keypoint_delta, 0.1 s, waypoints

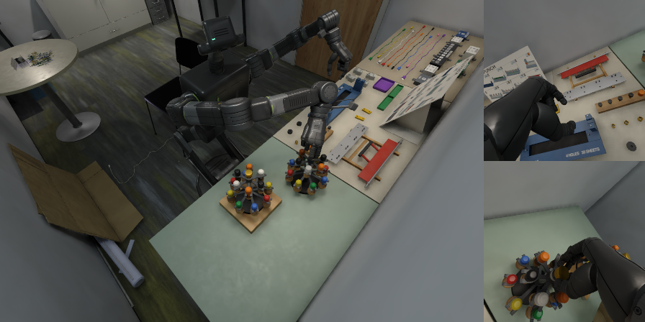R 231 698 557, 0 100 1, -29 1 -96, 20, tips 14 29 124, 24 63 126, 6 65 125, -9 41 58, -21 40 52. L 389 635 952, -11 98 -16, -81 0 59, 21, tips 15 -22 124, 15 -72 126, 6 -43 74, -10 -40 66, -21 -39 59. Base. Camera 913, -5 80 60, 100 6 0

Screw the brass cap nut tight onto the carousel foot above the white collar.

R500499502490501504509500491t500499500i500502500m501501500r500499500l500499501 L500500500503500498496500503t500500500i500500500m500500499r500500500l499500499 B500500500
